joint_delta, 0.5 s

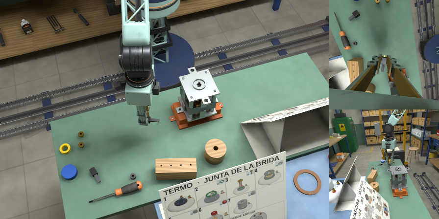R joints 18 50 91 -2 38 -84, 847 -277 146, 1 -2 -100, -92 38 -2, 21. Torso joints 235. Base. Camera 1534 -377 1286, -52 14 -85, 30 95 -3

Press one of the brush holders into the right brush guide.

R455452575509481353490 B500500500
